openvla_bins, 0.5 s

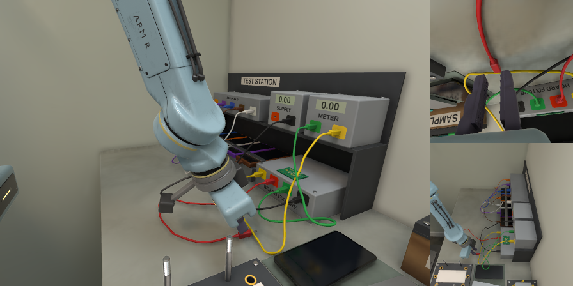R 36 132 394, 38 84 40, -33 -28 90, 17. Base. Camera 275, 2 -96 -28

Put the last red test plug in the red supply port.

135 142 134 128 129 128 60 128 128 128
